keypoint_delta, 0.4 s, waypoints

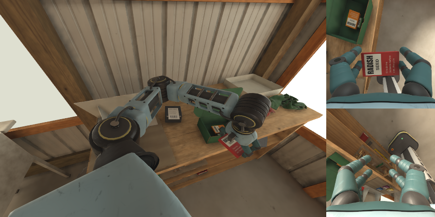R 445 361 -36, -14 97 21, -46 13 -88, 40, tips 18 -28 131, 19 28 131, -19 28 131, -19 -28 131. L 291 389 235, 35 92 17, 46 -1 -89, 81, tips 19 49 131, 19 -48 131, -19 -49 131, -19 49 131. Base. Head 60 42. Camera 1478, 0 67 74, 100 0 0

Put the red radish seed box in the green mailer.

R500500500502499504498501496t500500500i500500500m500500500r500500500 L500500500498500504502500496t500500501i500500500m500533497r500466496 B507488518
